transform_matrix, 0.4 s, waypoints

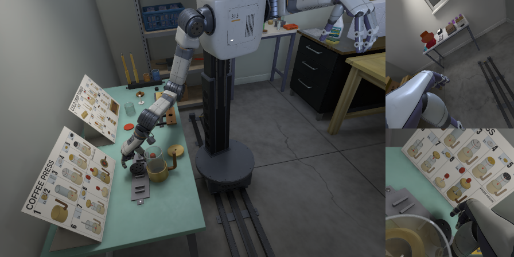R 269 -640 57, -1 0 -100, -5 -100 0, 52, tips 15 1 124, 15 92 125, 6 44 74, -10 40 66, -22 39 59. L 610 -12 544, 0 0 -100, -100 0 0, 96, tips 15 12 123, 21 -106 124, 4 -106 125, -13 -107 122, -28 -104 102. Base. Camera 1015 -647 776, -72 29 -63, 43 90 -8
right matrix: 0.998 -0.055 -0.011 0.269 -0.055 -0.998 -0.004 -0.640 -0.010 0.005 -1.000 0.057; gripper: 0.052; thumb: 0.015 0.001 0.124; index: 0.015 0.092 0.125; middle: 0.006 0.044 0.074; ring: -0.010 0.040 0.066; little: -0.022 0.039 0.059
left matrix: 0.000 -1.000 0.000 0.610 -1.000 0.000 -0.001 -0.012 0.001 0.000 -1.000 0.544; gripper: 0.096; thumb: 0.015 0.012 0.123; index: 0.021 -0.106 0.124; middle: 0.004 -0.106 0.125; ring: -0.013 -0.107 0.122; little: -0.028 -0.104 0.102
base: 0.000 0.000 0.000

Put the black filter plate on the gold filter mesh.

right matrix: 0.998 -0.055 -0.010 0.269 -0.055 -0.998 -0.004 -0.640 -0.010 0.005 -1.000 0.027; gripper: 0.051; middle: 0.006 0.044 0.075; little: -0.021 0.039 0.060
left matrix: 0.000 -1.000 0.000 0.610 -1.000 0.000 -0.001 -0.013 0.001 0.000 -1.000 0.544
